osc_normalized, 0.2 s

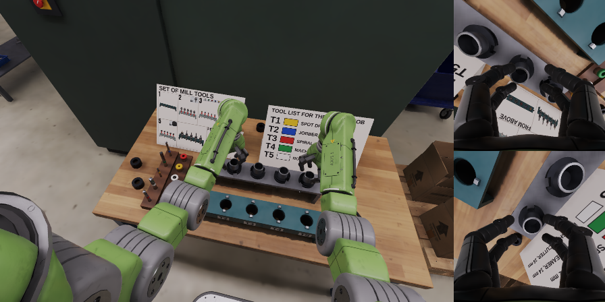R 615 -201 173, 0 0 -100, 80 60 0, 45, tips 18 -31 146, 18 30 147, -18 30 147, -18 -30 147. L 603 108 174, -1 0 -100, -57 82 1, 45, tips 18 31 146, 18 -30 146, -18 -30 146, -18 30 146. Base. Camera 110 15 879, 60 13 -79, 21 -98 0

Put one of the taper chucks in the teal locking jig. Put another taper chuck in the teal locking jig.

[0.000, 0.000, 0.000, 0.000, 0.000, 0.000, 0.28, 0.000, 0.000, 0.000, 0.000, 0.000, 0.000, 0.000, 0.000, 0.000, 0.000, 0.000, 0.000, 0.050, -0.037, -0.005, 0.008, 0.008, -0.232, 0.27, 0.000, 0.000, 0.000, 0.000, 0.000, 0.000, 0.000, 0.000, 0.000, 0.000, 0.000, 0.000, 0.000, 0.000, 0.000]
